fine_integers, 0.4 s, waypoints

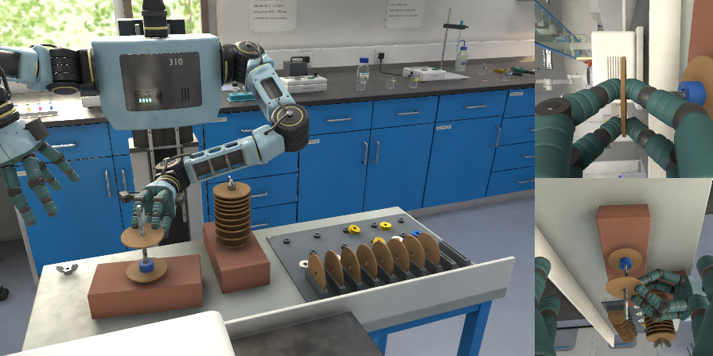R 522 -232 224, 7 37 -93, -99 17 0, 112, tips 19 -66 131, 19 66 131, -19 66 131, -19 -66 131. L 517 -87 134, 94 -34 -6, -5 2 -100, 0, tips 19 6 131, 19 -7 131, -19 -6 130, -19 7 130. Base. Camera 1255 -88 534, -87 28 -39, 31 95 0
52224,-23180,22358,-18183,21578,3537,11170,1859,-6588,13114,1857,6579,13118,-1857,6573,13120,-1857,-6575,13119,51741,-8747,13402,-10605,15056,-14243,0,1861,596,13063,1857,-728,13072,-1857,-631,13022,-1857,727,12964,0,0,0

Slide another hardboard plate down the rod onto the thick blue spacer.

52214,-23160,22377,-18195,21588,3517,11170,1859,-6583,13117,1857,6567,13123,-1857,6567,13123,-1857,-6567,13123,51752,-8835,9102,-11899,17015,-12809,0,1861,-904,12263,1857,1672,11672,-1857,1469,11722,-1857,-1162,11898,6,-2,1
